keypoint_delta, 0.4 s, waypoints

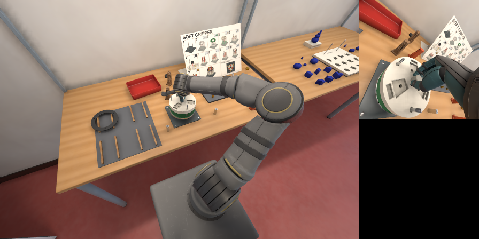R 13 550 538, 2 100 0, 9 -1 100, 10, tips 13 27 104, 18 49 105, 3 50 105. Base. Camera 663, 0 80 59, 100 0 0

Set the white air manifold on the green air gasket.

R500531500501500511500500490t500514496i499492497m500494497 B500500500
